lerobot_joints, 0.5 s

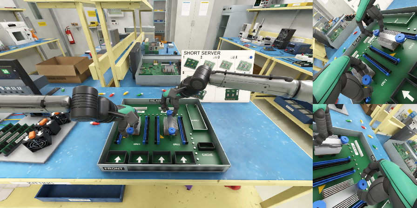R joints 106 42 -100 101 80 -50 25, 556 -57 82, -1 -1 -100, 77 63 -1, 31, tips 15 24 124, 24 70 125, 6 69 125, -10 39 63, -22 40 57. L joints 125 55 -119 131 62 -55 66, 449 101 83, 0 -1 -100, -94 35 0, 34, tips 15 -22 124, 24 -72 125, 6 -71 125, -10 -40 66, -22 -39 60. Torso joints 221. Base. Camera 158 0 433, 79 0 -61, 0 -100 0
{"right_j1.pos": 106.3, "right_j2.pos": 41.9, "right_j3.pos": -100.4, "right_j4.pos": 100.8, "right_j5.pos": 79.9, "right_j6.pos": -50.0, "right_j7.pos": 24.7, "right_grip.pos": 32, "right_thumb_x.pos": 14.9, "right_thumb_y.pos": 23.6, "right_thumb_z.pos": 124.0, "right_index_x.pos": 23.7, "right_index_y.pos": 69.5, "right_index_z.pos": 125.1, "right_middle_x.pos": 5.7, "right_middle_y.pos": 69.1, "right_middle_z.pos": 124.7, "right_ring_x.pos": -9.7, "right_ring_y.pos": 38.9, "right_ring_z.pos": 63.4, "right_little_x.pos": -21.9, "right_little_y.pos": 39.9, "right_little_z.pos": 57.4, "left_j1.pos": 125.0, "left_j2.pos": 55.5, "left_j3.pos": -118.8, "left_j4.pos": 131.5, "left_j5.pos": 62.3, "left_j6.pos": -54.7, "left_j7.pos": 66.0, "left_grip.pos": 35, "left_thumb_x.pos": 15.2, "left_thumb_y.pos": -22.3, "left_thumb_z.pos": 123.9, "left_index_x.pos": 23.7, "left_index_y.pos": -71.7, "left_index_z.pos": 125.2, "left_middle_x.pos": 6.0, "left_middle_y.pos": -71.1, "left_middle_z.pos": 125.4, "left_ring_x.pos": -9.8, "left_ring_y.pos": -40.0, "left_ring_z.pos": 66.1, "left_little_x.pos": -21.6, "left_little_y.pos": -39.0, "left_little_z.pos": 59.8, "t1.pos": 220.6, "forward.pos": 0.0, "left.pos": 0.0, "turn_left.pos": 0.0}

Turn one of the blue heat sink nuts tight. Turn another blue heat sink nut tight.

{"right_j1.pos": 94.8, "right_j2.pos": 32.5, "right_j3.pos": -84.6, "right_j4.pos": 74.2, "right_j5.pos": 116.7, "right_j6.pos": -71.8, "right_j7.pos": -59.1, "right_grip.pos": 32, "right_thumb_x.pos": 14.9, "right_thumb_y.pos": 22.9, "right_thumb_z.pos": 123.9, "right_index_x.pos": 23.8, "right_index_y.pos": 69.2, "right_index_z.pos": 125.1, "right_middle_x.pos": 5.4, "right_middle_y.pos": 69.2, "right_middle_z.pos": 125.4, "right_ring_x.pos": -9.8, "right_ring_y.pos": 40.2, "right_ring_z.pos": 64.9, "right_little_x.pos": -21.4, "right_little_y.pos": 38.9, "right_little_z.pos": 59.3, "left_j1.pos": 122.1, "left_j2.pos": 34.3, "left_j3.pos": -113.2, "left_j4.pos": 124.1, "left_j5.pos": 70.1, "left_j6.pos": -91.3, "left_j7.pos": 125.1, "left_grip.pos": 35, "left_thumb_x.pos": 15.0, "left_thumb_y.pos": -22.5, "left_thumb_z.pos": 123.9, "left_index_x.pos": 24.3, "left_index_y.pos": -71.6, "left_index_z.pos": 125.2, "left_middle_x.pos": 6.0, "left_middle_y.pos": -71.0, "left_middle_z.pos": 125.5, "left_ring_x.pos": -9.9, "left_ring_y.pos": -40.0, "left_ring_z.pos": 66.2, "left_little_x.pos": -21.4, "left_little_y.pos": -39.0, "left_little_z.pos": 59.9, "t1.pos": 218.5, "forward.pos": 0.0, "left.pos": -0.1, "turn_left.pos": 0.0}
